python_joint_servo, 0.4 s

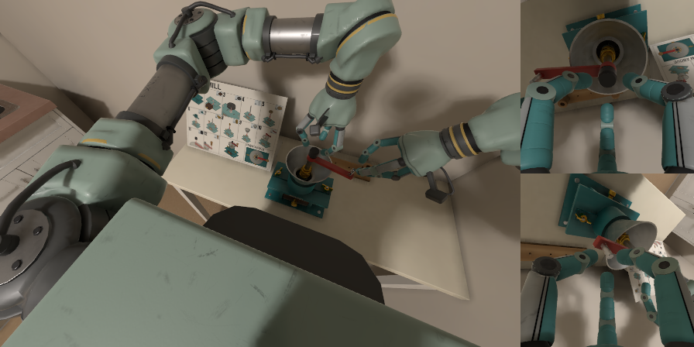R joints 58 44 -39 123 -123 115 126, 419 -134 272, 3 54 -84, 6 84 54, 26, tips 0 -21 146, 18 10 146, -18 10 146. L joints 96 13 -82 102 -124 121 154, 437 -2 291, 0 1 -100, -28 96 1, 42, tips 0 29 147, 25 -14 146, -25 -15 146. Torso joints 478. Base. Camera 91 24 640, 49 20 -85, 37 -93 0
right.servo_j([1.014, 0.774, -0.677, 2.143, -2.154, 2.001, 2.195])
right.gripper.move(0.026)
right.move_thumb(0.000, -0.021, 0.146)
right.move_index(0.018, 0.010, 0.146)
right.move_middle(-0.018, 0.010, 0.146)
left.servo_j([1.683, 0.235, -1.436, 1.783, -2.160, 2.114, 2.695])
left.gripper.move(0.042)
left.move_thumb(0.000, 0.029, 0.147)
left.move_index(0.025, -0.014, 0.146)
left.move_middle(-0.025, -0.015, 0.146)
torso.move(0.478)
base.move(0.000, 0.000, 0.000)

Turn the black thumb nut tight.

right.servo_j([0.975, 0.738, -0.717, 2.151, -2.210, 1.964, 2.214])
right.move_thumb(0.000, -0.021, 0.147)
right.move_index(0.019, 0.011, 0.146)
left.servo_j([1.624, 0.242, -1.460, 1.807, -2.200, 2.075, 2.727])
left.move_index(0.025, -0.015, 0.147)
